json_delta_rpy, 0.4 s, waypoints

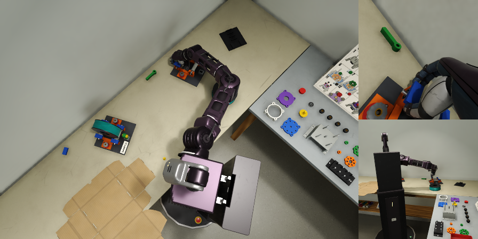R 281 -633 59, 0 0 -100, 97 -23 0, 34, tips 13 15 104, 20 62 105, 5 62 105, -8 34 51, -18 33 46. Base. Camera 80 50 1305, 8 -28 -96, -97 -25 -1

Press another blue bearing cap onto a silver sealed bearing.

{"arm": {"position": {"x": -0.2, "y": -0.3, "z": 14.9}, "grip": 0.23, "thumb": {"thumb_x": 1.9, "thumb_y": 24.3, "thumb_z": -6.8}, "index": {"index_x": -1.1, "index_y": -12.0, "index_z": -2.9}, "middle": {"middle_x": -0.4, "middle_y": -11.0, "middle_z": -3.4}, "ring": {"ring_x": 0.0, "ring_y": 0.0, "ring_z": -2.3}, "little": {"little_x": 0.0, "little_y": 1.0, "little_z": -2.2}}, "base": {"forward": -0.1, "left": 0.0, "turn_left": 0.0}}
